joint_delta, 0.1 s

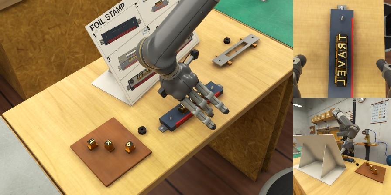R joints -27 69 39 78 153 -89 105, 460 381 50, -2 -42 -91, -100 -3 4, 144, tips 0 -85 177, 30 122 159, 0 82 178, -30 125 157. Torso joints 911. Camera -109 920 882, 58 -38 -72, -61 -79 -7

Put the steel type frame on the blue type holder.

R508487499512504496499484t500509499i500503497m500489499r500500500
